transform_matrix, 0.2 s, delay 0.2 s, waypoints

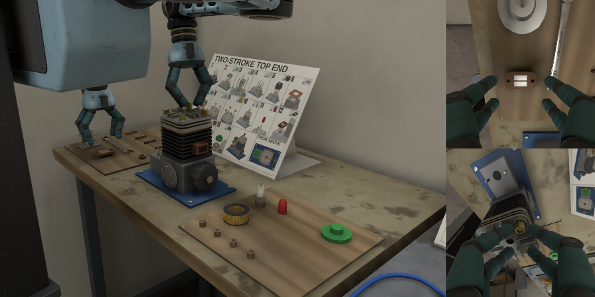R 400 58 198, -16 -24 -96, 83 -55 0, 19, tips 19 -17 131, 19 18 131, -19 17 131, -19 -18 131. L 359 360 62, 0 0 -100, 98 -21 0, 64, tips 18 40 131, 19 -40 131, -19 -40 131, -19 40 131. Base. Camera -278 -561 412, 74 57 -34, 61 -79 0
right matrix: 0.530 0.833 -0.158 0.400 0.797 -0.553 -0.242 0.058 -0.289 0.003 -0.957 0.198; gripper: 0.019; thumb: 0.019 -0.017 0.131; index: 0.019 0.018 0.131; middle: -0.019 0.017 0.131; ring: -0.019 -0.018 0.131
left matrix: 0.207 0.978 0.001 0.359 0.978 -0.207 -0.003 0.360 -0.002 0.001 -1.000 0.062; gripper: 0.064; thumb: 0.018 0.040 0.131; index: 0.019 -0.040 0.131; middle: -0.019 -0.040 0.131; ring: -0.019 0.040 0.131
base: 0.000 0.000 0.000

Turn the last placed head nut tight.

right matrix: -0.366 0.923 0.119 0.414 0.877 0.385 -0.287 0.055 -0.311 0.000 -0.950 0.197; index: 0.019 0.018 0.132
left matrix: 0.222 0.975 -0.004 0.359 0.975 -0.222 -0.002 0.360 -0.003 -0.004 -1.000 0.063
base: 0.001 0.000 0.000
